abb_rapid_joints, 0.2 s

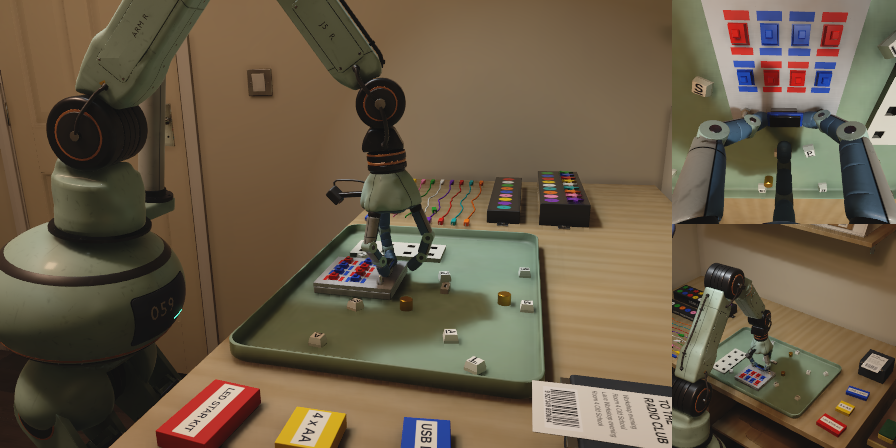R joints -9 24 112 -4 30 -49, 450 72 44, 8 0 -100, 48 88 4, 39, tips 0 -28 147, 25 16 147, -22 13 145. Torso joints 258. Base. Camera 644 -768 352, -32 91 -27, 95 32 -4
MoveAbsJ [-9.1,24.1,112.2,-4.2,30.3,-48.8], vmax, fine, tool0;
g_MoveTo 38.6;
Set_thumb [0.0,-27.7,146.5];
Set_index [24.7,15.6,147.0];
Set_middle [-21.5,12.6,144.9];
Set_torso [257.7];
Set_base [0.0,0.0,0.0];

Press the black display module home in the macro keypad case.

MoveAbsJ [-8.9,24.1,112.2,-4.1,30.3,-49.1], vmax, fine, tool0;
g_MoveTo 23.6;
Set_thumb [0.0,-21.7,144.5];
Set_index [18.1,8.1,144.5];
Set_middle [-20.0,11.1,144.4];
Set_base [-0.1,0.2,0.0];
